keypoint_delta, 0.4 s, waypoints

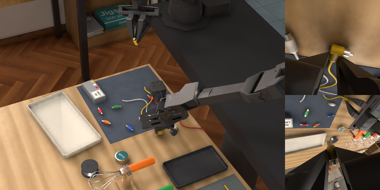R 5 884 1232, -15 70 -69, 86 -25 -44, 10. L 87 1110 1056, -13 91 38, -94 1 -34, 11. Camera 1876, 2 67 74, 100 -3 0

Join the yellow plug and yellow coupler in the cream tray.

R500500500509498496491503505 L500499500508501501499500497
